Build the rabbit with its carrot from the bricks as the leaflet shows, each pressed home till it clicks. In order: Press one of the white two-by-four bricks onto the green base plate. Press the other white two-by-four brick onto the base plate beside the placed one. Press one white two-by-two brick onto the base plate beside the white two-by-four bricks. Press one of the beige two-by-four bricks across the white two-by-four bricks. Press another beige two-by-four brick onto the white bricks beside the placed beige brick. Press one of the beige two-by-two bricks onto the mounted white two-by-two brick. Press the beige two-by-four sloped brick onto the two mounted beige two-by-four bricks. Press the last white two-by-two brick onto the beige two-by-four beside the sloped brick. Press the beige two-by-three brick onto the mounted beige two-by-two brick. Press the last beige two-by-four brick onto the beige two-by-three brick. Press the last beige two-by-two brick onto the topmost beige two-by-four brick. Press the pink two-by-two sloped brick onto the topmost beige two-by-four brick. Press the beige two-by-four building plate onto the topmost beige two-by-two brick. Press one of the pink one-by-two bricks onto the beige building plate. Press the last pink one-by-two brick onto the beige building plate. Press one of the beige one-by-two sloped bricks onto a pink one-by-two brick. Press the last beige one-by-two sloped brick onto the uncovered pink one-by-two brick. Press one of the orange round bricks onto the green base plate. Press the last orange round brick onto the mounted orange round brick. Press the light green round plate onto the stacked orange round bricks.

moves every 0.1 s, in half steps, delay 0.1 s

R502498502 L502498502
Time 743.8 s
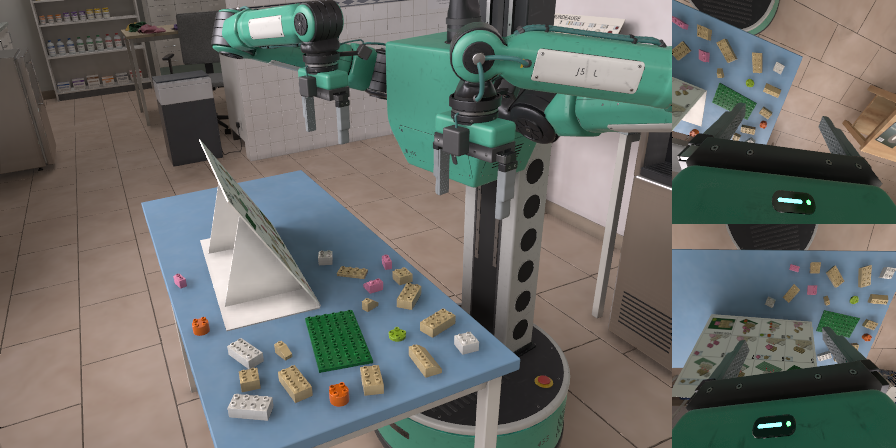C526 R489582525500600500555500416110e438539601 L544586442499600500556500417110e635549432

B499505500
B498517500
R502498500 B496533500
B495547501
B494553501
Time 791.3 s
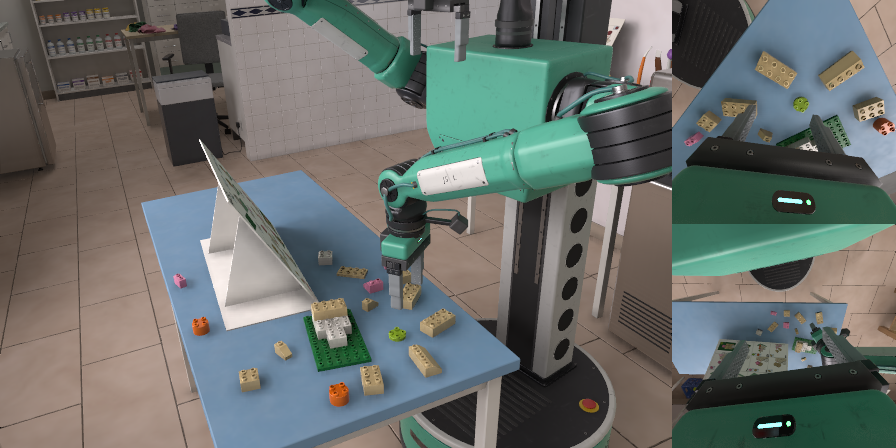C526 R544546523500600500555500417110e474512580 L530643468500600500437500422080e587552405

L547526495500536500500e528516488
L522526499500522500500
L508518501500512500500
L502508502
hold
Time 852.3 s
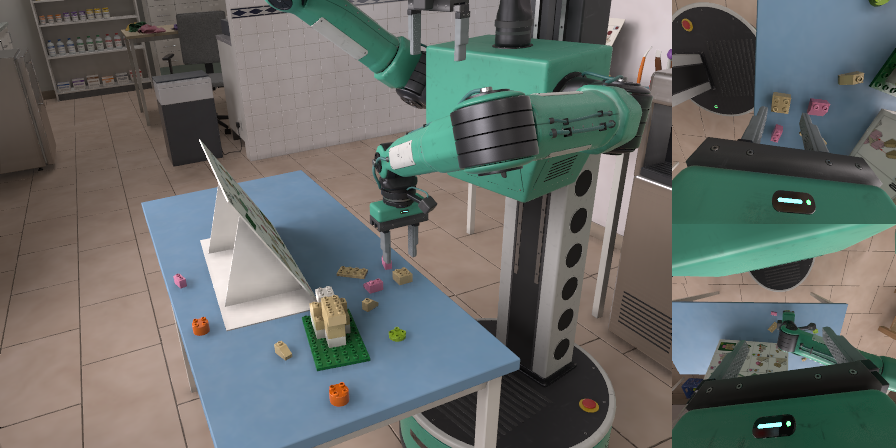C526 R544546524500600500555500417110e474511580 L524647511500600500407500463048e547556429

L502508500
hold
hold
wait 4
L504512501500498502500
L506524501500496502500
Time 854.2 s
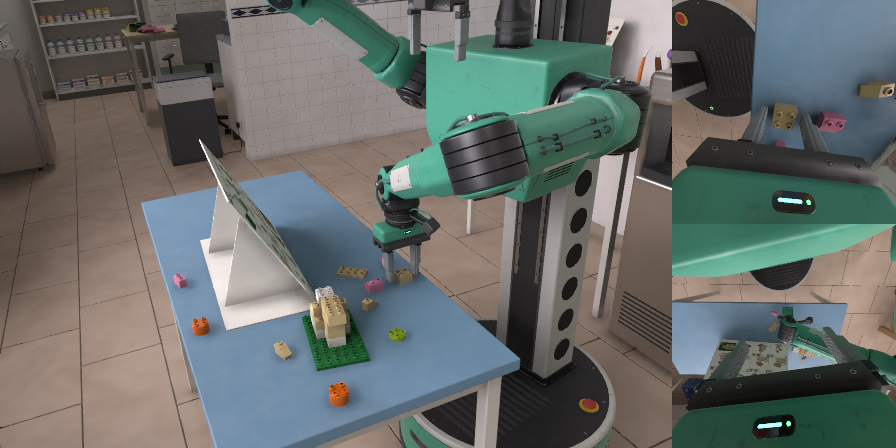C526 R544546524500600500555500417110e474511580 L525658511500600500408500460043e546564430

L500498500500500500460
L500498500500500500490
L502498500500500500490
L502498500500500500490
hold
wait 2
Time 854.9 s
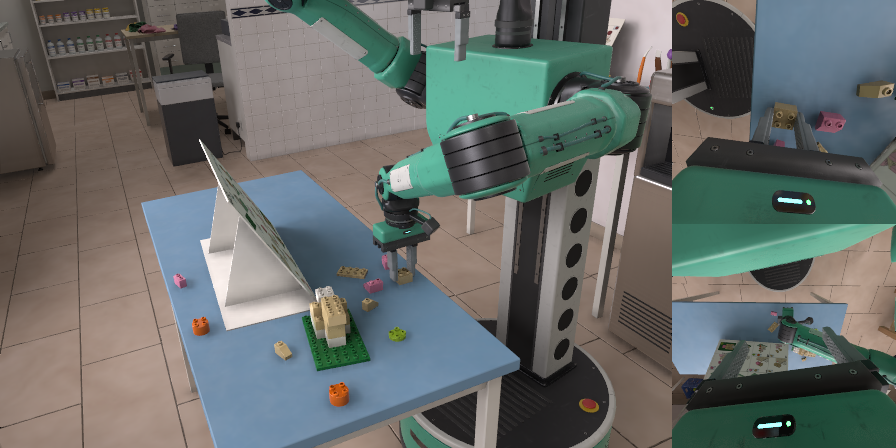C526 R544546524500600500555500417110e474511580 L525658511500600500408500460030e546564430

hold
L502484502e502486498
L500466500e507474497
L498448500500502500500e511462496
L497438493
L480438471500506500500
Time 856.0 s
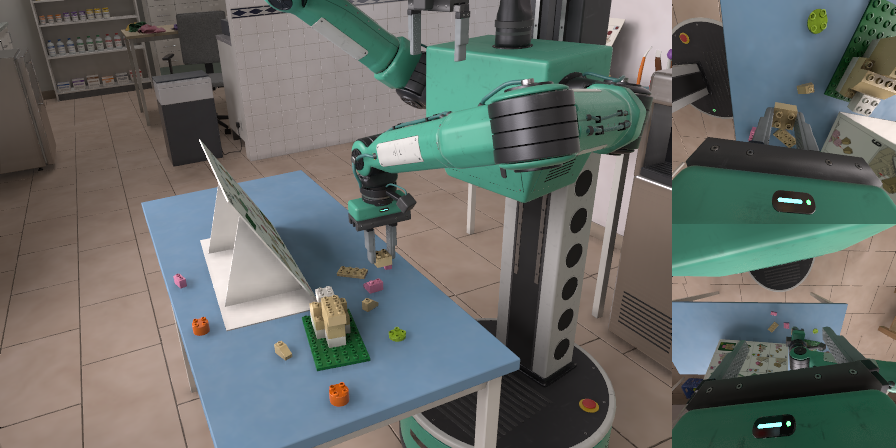C526 R544546523500600500555500417110e474511580 L507634488500600501405500469030e560551419

L431450409498508502500e529490482
L432452413500508500500e522492487
L436462417500508500500
L443476424498508502500
L458500443498508502500
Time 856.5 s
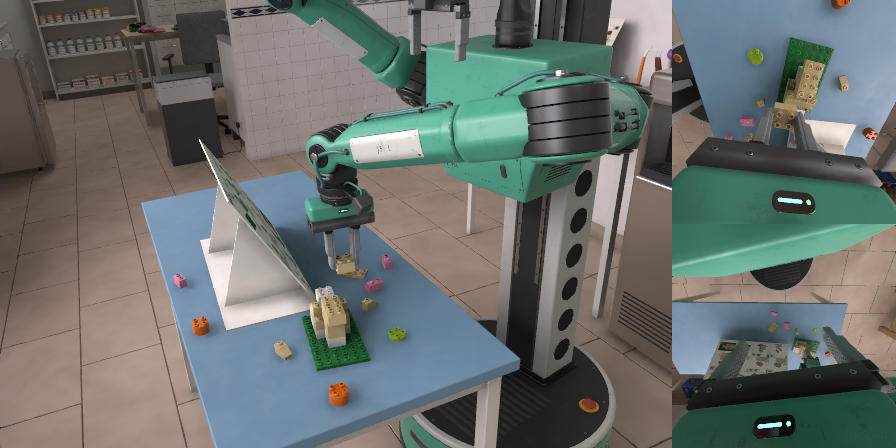C526 R544546523500600500555500417110e474511580 L492625468501600500403501475030e566549416

L472516461
L487522482500504500500
L497516495
hold
L502500502
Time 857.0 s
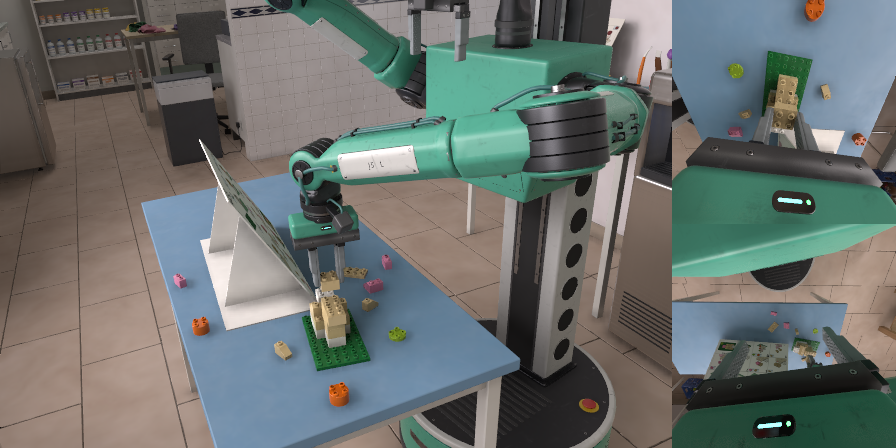C526 R544546523500600500555500417110e474511580 L488628462500600500402501478030e565553415

hold
L502500502
hold
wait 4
L502510498
L505522497500498500500e498508500
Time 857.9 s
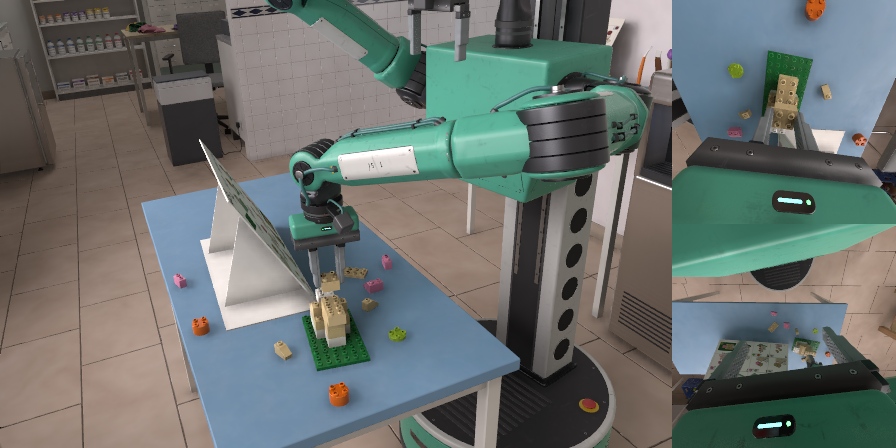C526 R544546523500600500555500417110e474511580 L488629462500600500402501478030e565554415

L504526499
L501522504
L501518506
L499512506
hold
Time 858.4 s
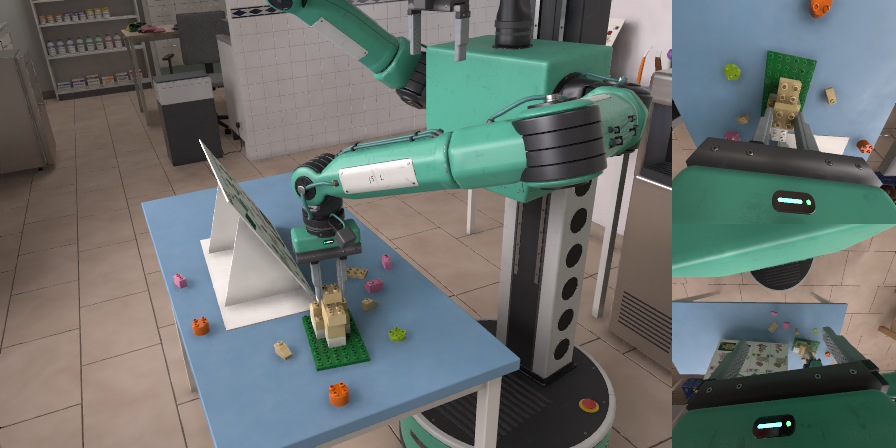C526 R544546523500600500555500417110e474511580 L488636463501600500403501477030e564556416

L500500502
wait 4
L502500502
L502504502
L502510502
L502512502
L502514502
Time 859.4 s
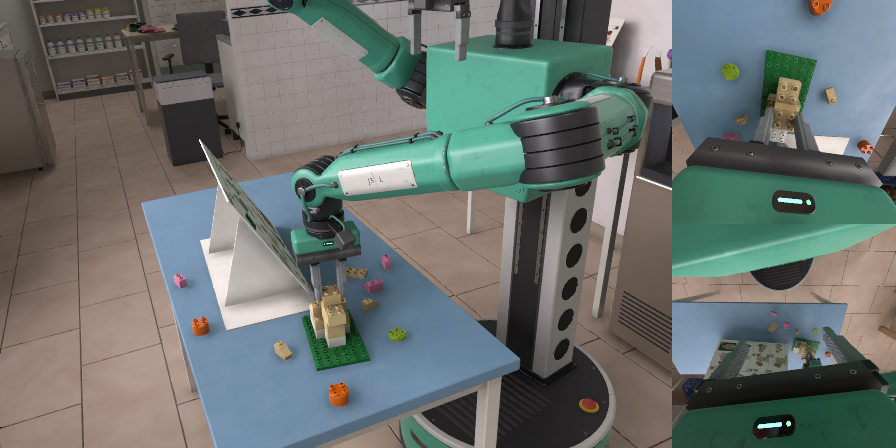C526 R544546524500600500555500417110e474511580 L488636463500600500403500477030e564556416

hold
L502510502
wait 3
L502504502
L502500502500500500511
L502498502
hold
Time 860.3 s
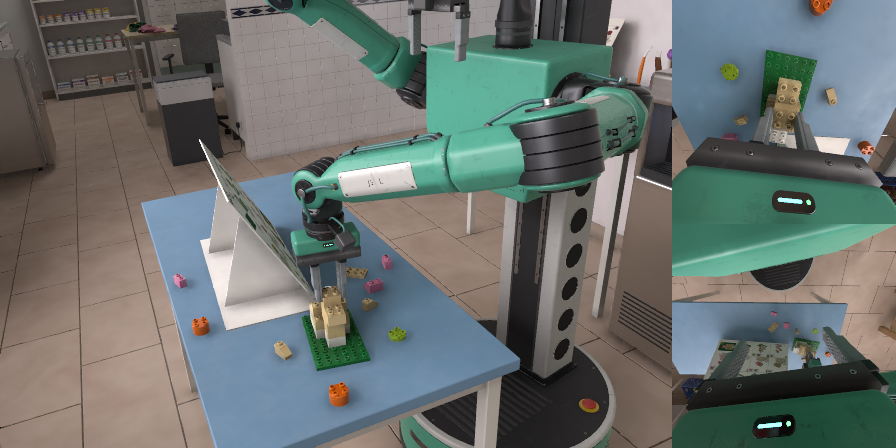C526 R544547523501600500555500417110e474511580 L488637463500600500403500477041e564557416

hold
L502496500
L500482500
L500466500
L501450504500498500500e503470505
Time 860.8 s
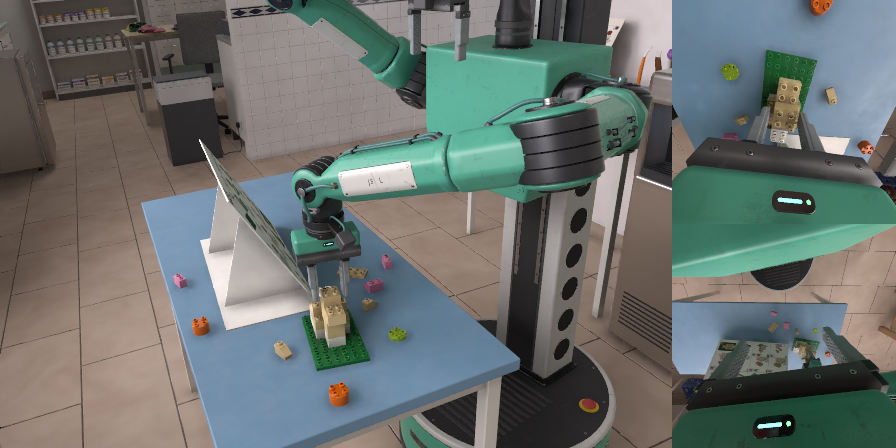C526 R544546523500600500555500417110e474511580 L488634463500600500403500477041e564555415

L506444511500496500507
L520462540500494500500
L536492570500492500500
L545524590500490500500
L548546596500488500500e466510521
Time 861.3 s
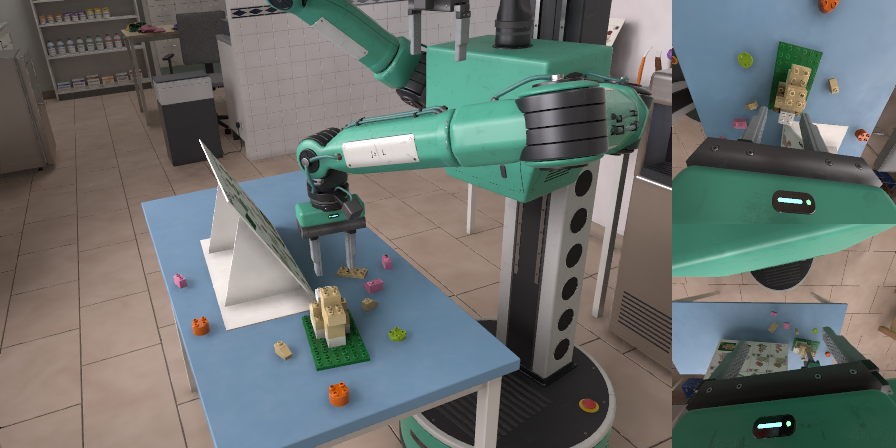C526 R544546523500600500555500417110e474511580 L493627473500600500404500472048e563550418

L550554599500488500500e457510530
L550550599500488500500e454510533
L549544592500490500500
L542538583500490500500
L531538559500490500500
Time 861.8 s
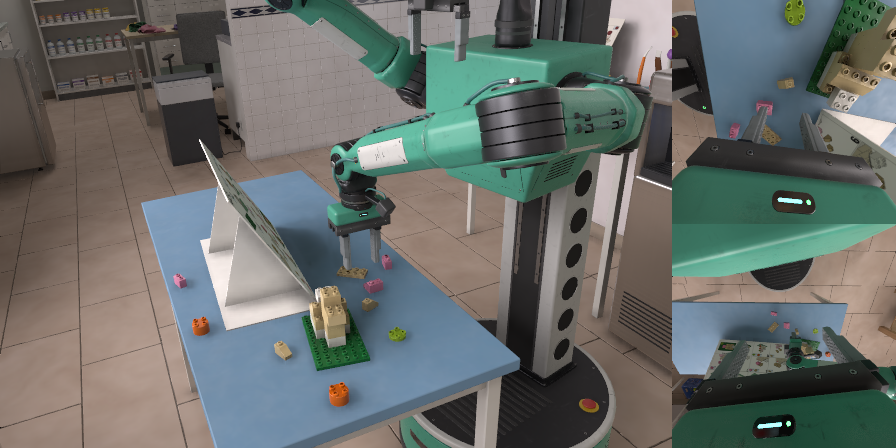C526 R544546524500600500555500417110e474511580 L506641500500600500408500461048e551553426

L521540538502492500500
L509530518
L505518507
L502508500500500500500
hold
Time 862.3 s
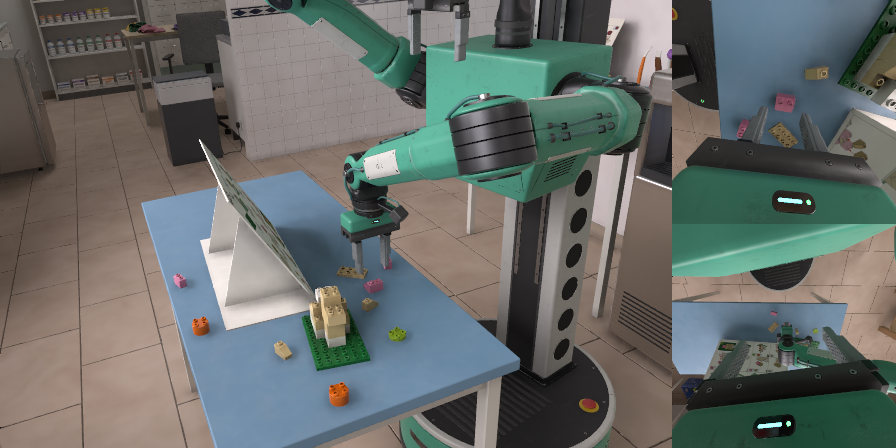C526 R544546523500600500555500417110e474511580 L509648505500600500409500458048e548558429

hold
hold
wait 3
L502510498
L503524496
L502534498e493518503
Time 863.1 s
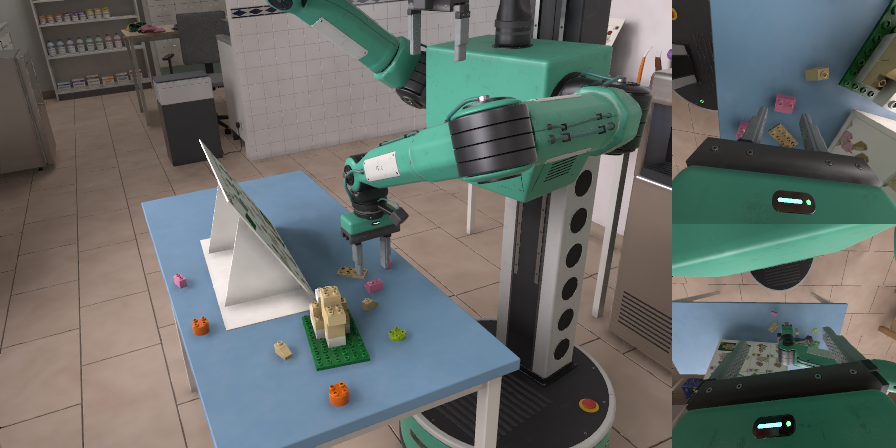C526 R544546524500600500555500417110e474511580 L509650504500600500409500458048e548559429

L502534500
L502526500
L502518500
L502508500
L502502500
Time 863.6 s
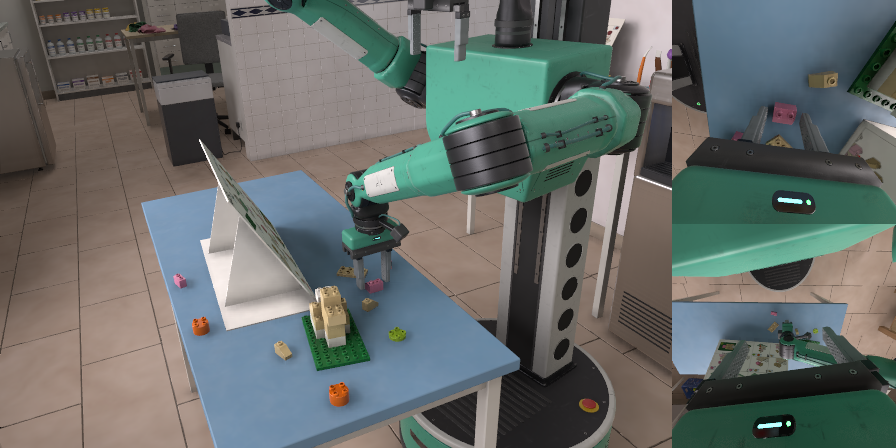C526 R544546524500600500555500417110e474511580 L509657504500600500409500458048e546563429

hold
L502500500500500500460
L502498500500500500460
L502498500500500500464
hold
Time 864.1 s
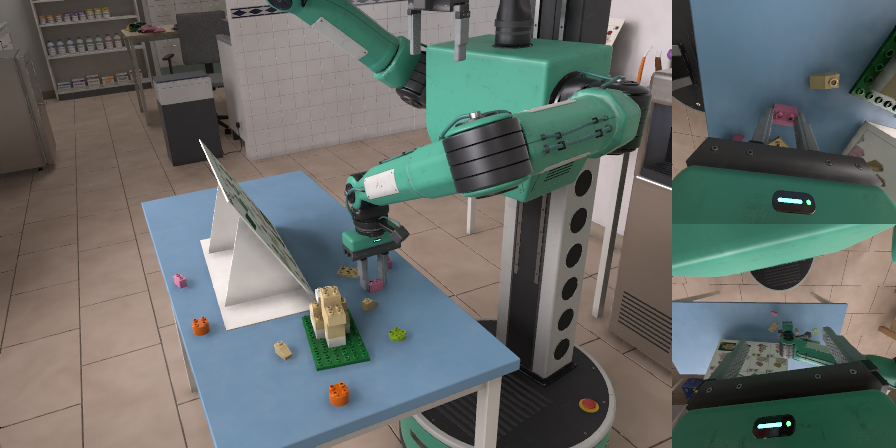C526 R544546524500600500555500417110e474511580 L509658504500600500409500458030e546563429

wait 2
L500492502
L500486502
L500478500
L502474500
L502468500500498500500
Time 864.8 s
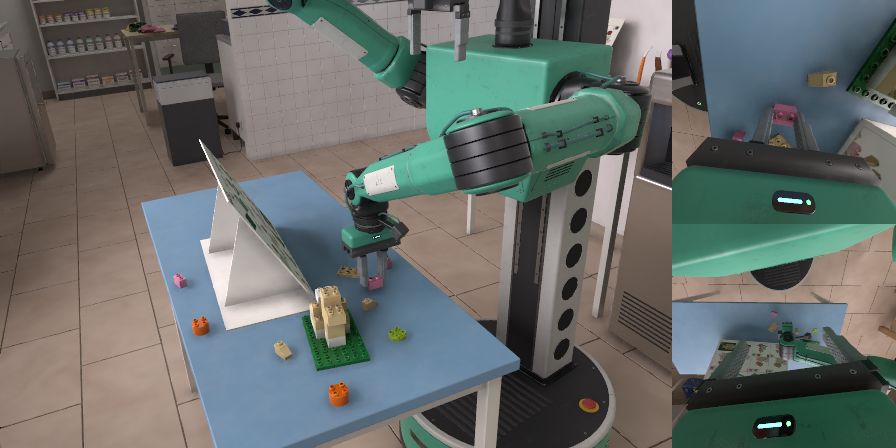C526 R544546524500600500555500417110e474511580 L509654504500600500409500458030e547561429

L500462500500494500500
L499456494500482500500
L496456487500470500500e515468492
L491462476500454500500
L489470468498442500500
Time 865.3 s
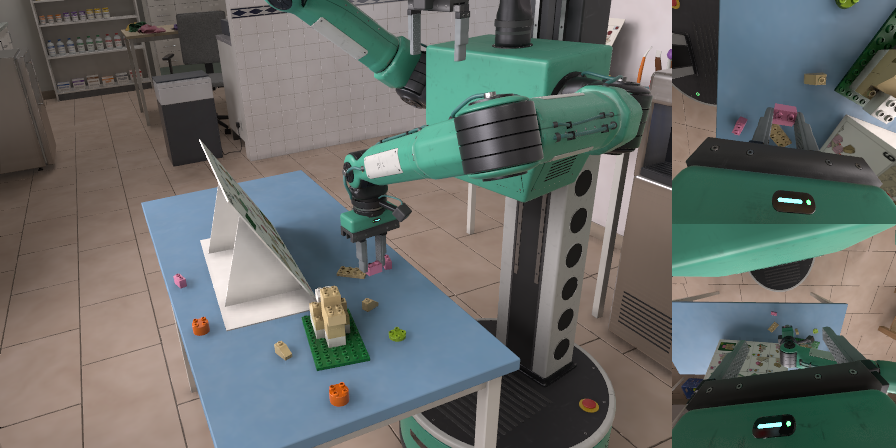C526 R544546524500600500555500417110e474511580 L508643501500600501421500439030e551554427

L486478461498436500500
L484480459500436500500
L484482457500436500500e523488483
L486482457500436500500e520484489
L484482459500436500500
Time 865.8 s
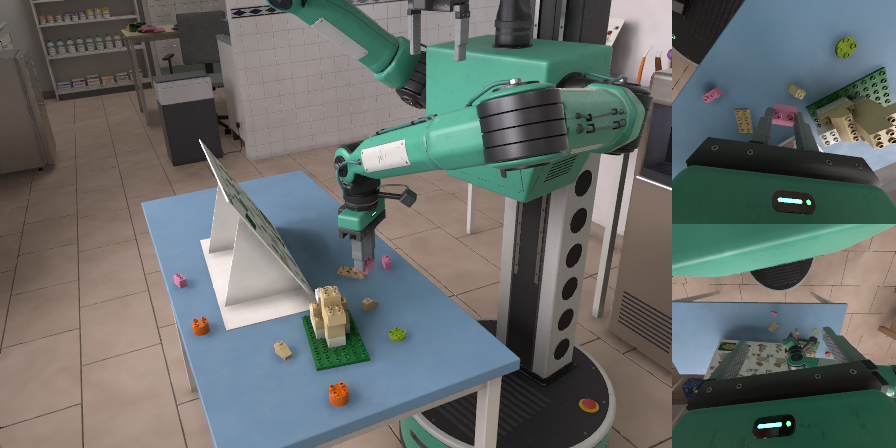C526 R544546523500600500555500417110e474511580 L504639491500600500463500407030e557550422

L484482459500436500500
L484480459498436500500
L486478459498436500500e517482493
L486478459498436500500
L486478459500436500500
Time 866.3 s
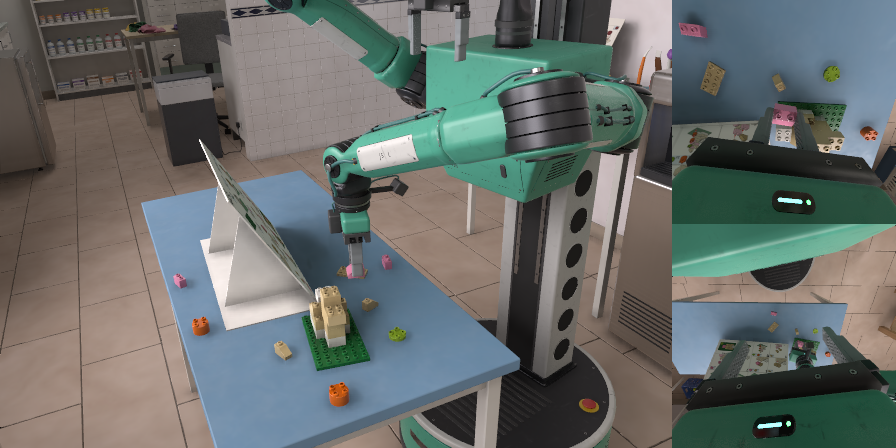C526 R544546523500600500555500417110e474511580 L500634480500600500522500402030e562546419

L486476461500438500500
L486474461500438500500e515486494
L486476461498436500500e512480498
L486476461498436500500e512482498
L486478461500436500500e510488498
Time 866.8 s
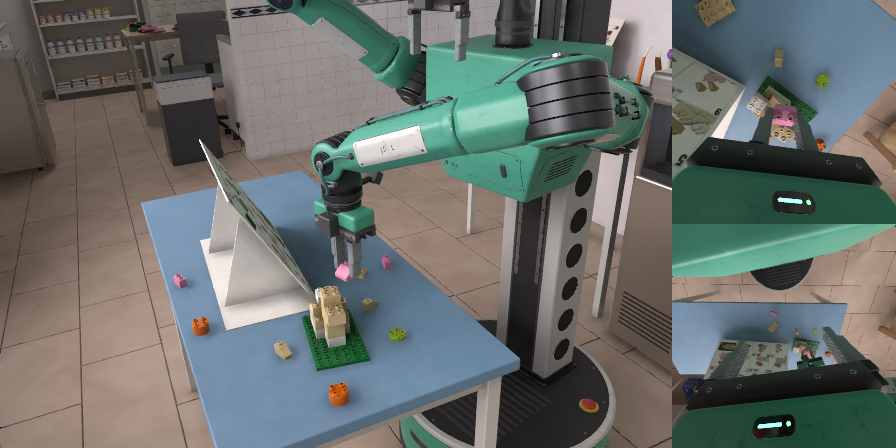C526 R544546523500600500555500417110e474511580 L495627468500600500576500435030e567542418

L484482457500436500500e510490498
L484488457498436500500
L484492457498436502500
L485500463500436502500
L488508470500438500500e498500502
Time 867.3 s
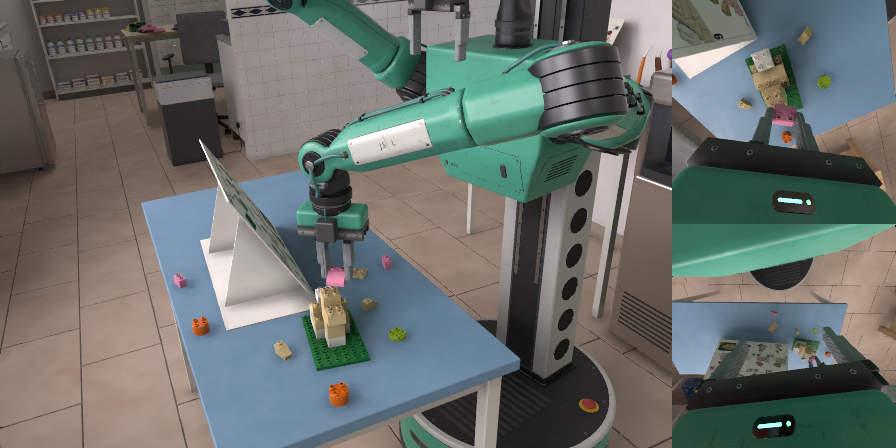C526 R544546523500600500555500417110e474511580 L491624458500600500599500484030e569540417

L495516483500448500500e491500505
L499518494498460500500e491502505
L500514500498476500500e491506503
L502508502500488500500e496504501
hold
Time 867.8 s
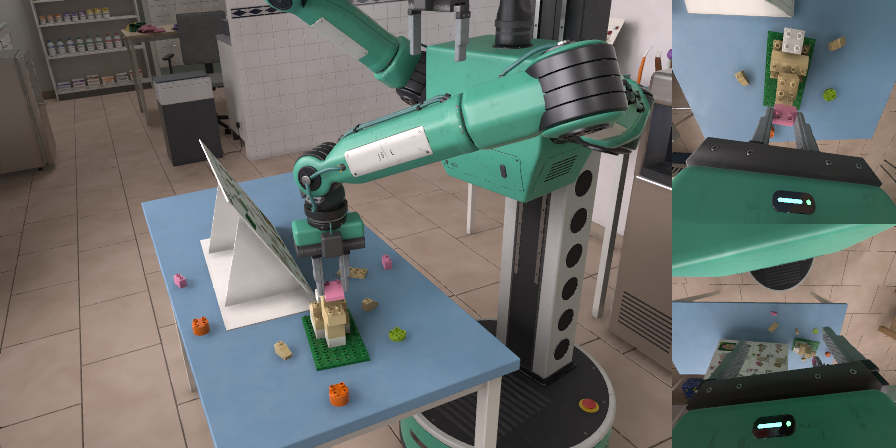C526 R544546523500600500555500417110e474511580 L490628454500600500598500521030e568540418

hold
hold
L500498500
hold
hold
L502498502
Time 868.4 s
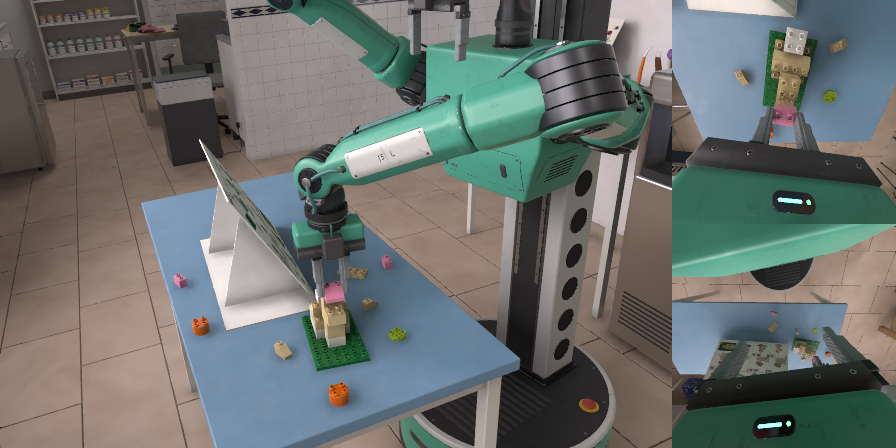C526 R544546523500600500555500417110e474511580 L490629454500600500598500522030e568540418

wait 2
L502510502500498500500
L501522504
L499524504
L499518504
L501514506
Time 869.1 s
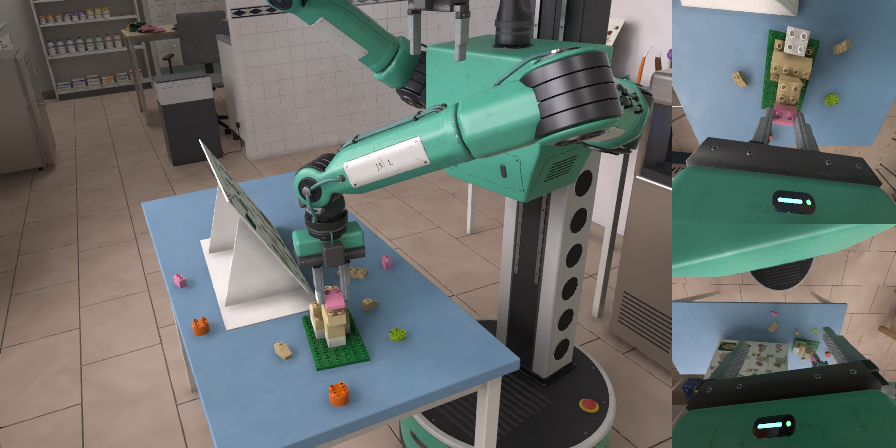C526 R544546523500600500555500417110e474511580 L489633455500600500597500523030e566543418

L501510506
L501508506
L501506504
hold
L502500502
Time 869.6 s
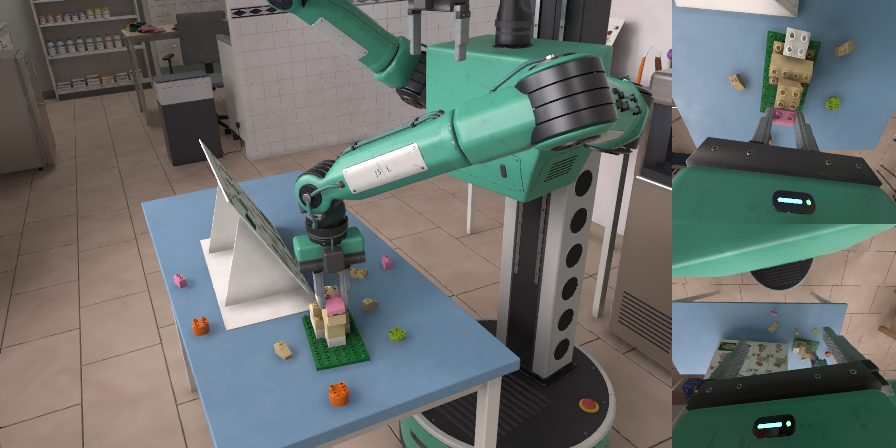C526 R544546523500600500555500417110e474511580 L489636456500600500597500523030e566544418

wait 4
L502500500
L502504500
L502510500
L502512500
L502514500
hold
L502510500
